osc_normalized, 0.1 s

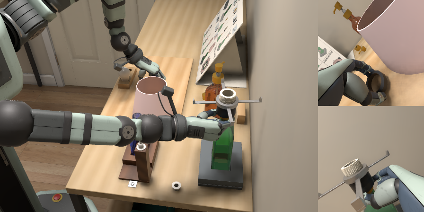R 662 244 987, 25 95 -20, 97 -25 -1, 14, tips 13 21 104, 13 58 105, 5 38 53, -8 36 47. L 312 479 817, 1 0 -100, -95 -33 -1, 47, tips 13 -10 104, 20 -70 105, 5 -70 105, -9 -34 49. Base. Camera 829 -372 1545, -38 67 -64, 89 46 -5

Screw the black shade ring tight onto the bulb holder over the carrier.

[0.000, 0.000, 0.000, 0.000, 0.000, 0.000, 1.00, 0.000, 0.000, 0.000, 0.000, 0.000, 0.000, 0.000, 0.000, 0.000, 0.000, 0.000, 0.000, 0.000, 0.001, 0.119, 0.015, 0.002, 0.043, 0.19, 0.000, 0.000, 0.000, 0.000, 0.000, 0.000, 0.000, 0.000, 0.000, 0.000, -0.005, -0.010, 0.000, 0.000, 0.000]
